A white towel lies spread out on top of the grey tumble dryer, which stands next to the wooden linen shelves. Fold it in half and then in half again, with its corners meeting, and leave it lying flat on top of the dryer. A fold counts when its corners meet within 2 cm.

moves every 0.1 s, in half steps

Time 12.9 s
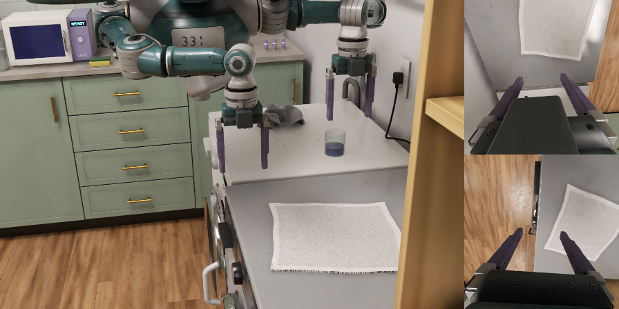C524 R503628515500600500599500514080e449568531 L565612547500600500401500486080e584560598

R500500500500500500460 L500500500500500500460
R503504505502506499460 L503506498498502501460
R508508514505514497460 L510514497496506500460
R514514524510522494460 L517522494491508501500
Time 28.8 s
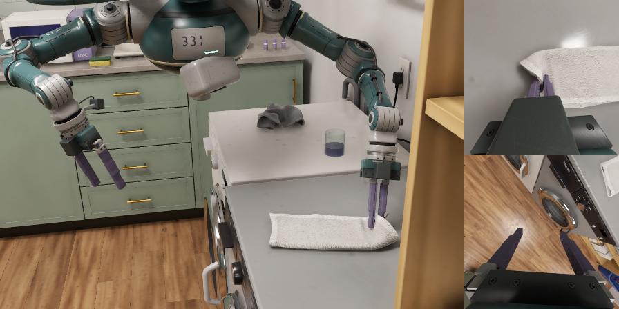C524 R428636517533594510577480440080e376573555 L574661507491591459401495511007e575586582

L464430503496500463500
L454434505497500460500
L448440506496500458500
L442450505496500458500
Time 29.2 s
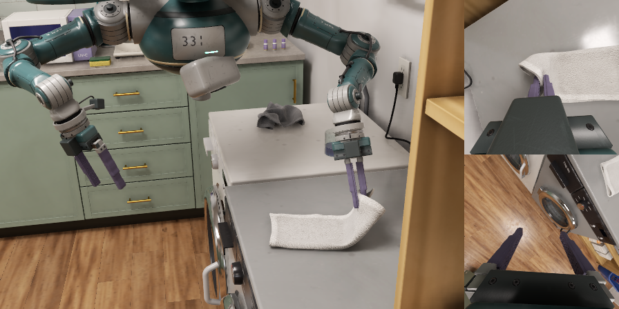C524 R428636517533594510577480440080e376573555 L565648509515589457403522511007e577582584

L436460506496500458500
L432472508496500458500
L431482509495500456500
L429492510495500456500
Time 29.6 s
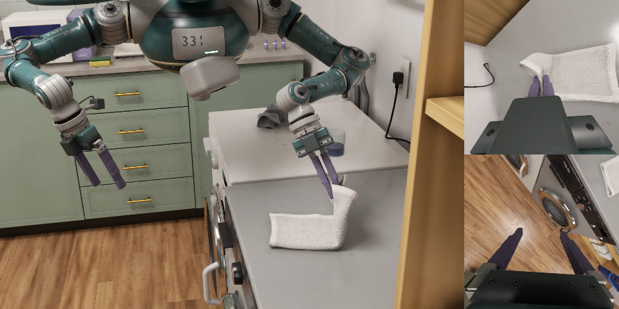C524 R428636517533594510577480440080e376573555 L551643510539579454413549509007e570589576

L428502508496500458500
L431512509498500457500
L431522509498500457500
L435534509496500458500
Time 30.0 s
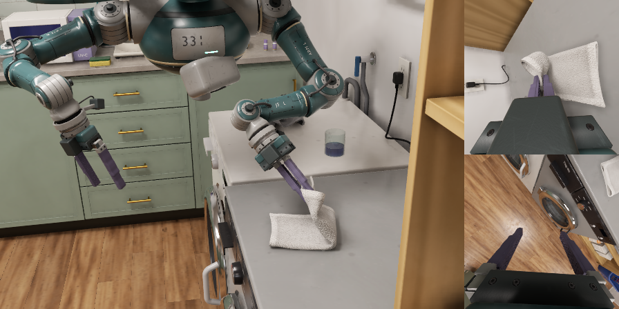C524 R428636517532594510577480440080e376573555 L539645512558566452428569508006e553599567

L440544508496500458500
L447552509497500460500
L453554507496500463500
L465548504497500472500
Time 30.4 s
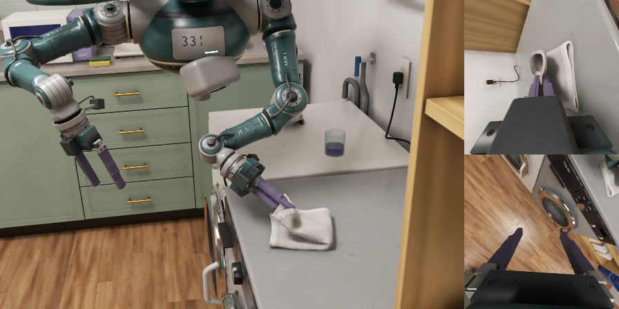C524 R428636517532594510577480440080e376573555 L527656514575544450451587505006e532607565

L478538502498502478500
L491522501
hold
hold
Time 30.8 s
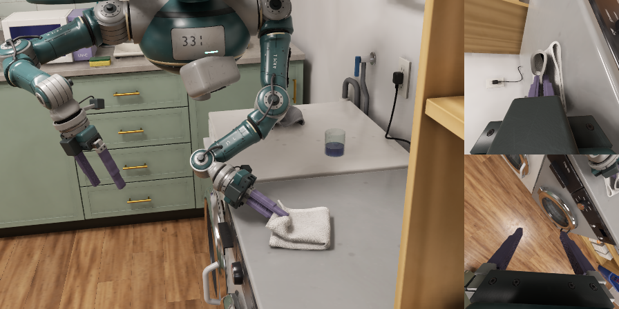C524 R428636517533594510577480440080e376573555 L525660514577539449458591505006e521608566

hold
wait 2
L502498499500500500520
L503494501
L504490500
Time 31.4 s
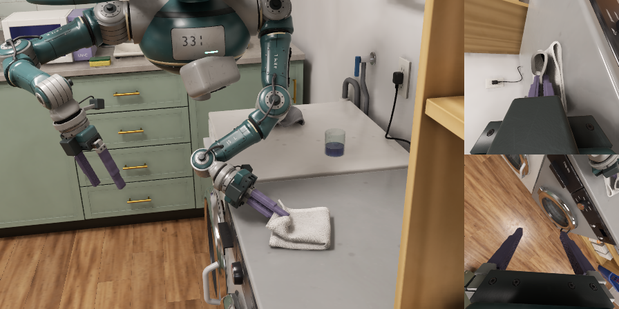C524 R428636517533594510577480440080e376573555 L526659514577539450457590505010e522608566

L504486500499500498523
L495482503
L481478507500500500516
L466474506502500508500
